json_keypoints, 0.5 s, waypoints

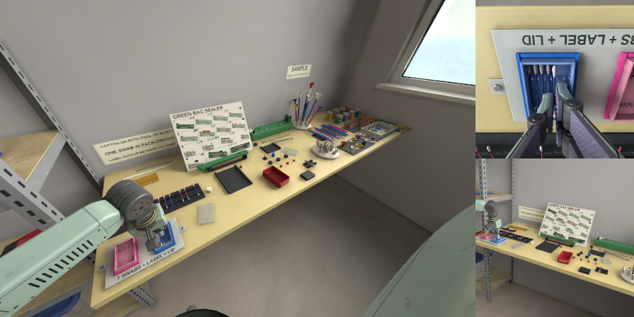R 609 44 34, 24 0 -97, 0 100 0, 1. Base. Camera 231 -44 556, 69 -41 -59, -51 -86 0
{"arm": {"points": [580.6, 44.0, 151.0, 609.1, 33.3, 34.5, 609.2, 54.3, 34.5]}, "base": [0.0, 0.0, 0.000]}

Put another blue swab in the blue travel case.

{"arm": {"points": [579.6, 44.5, 151.4, 608.2, 29.6, 34.9, 608.5, 58.6, 34.9]}, "base": [0.0, -0.1, 0.000]}
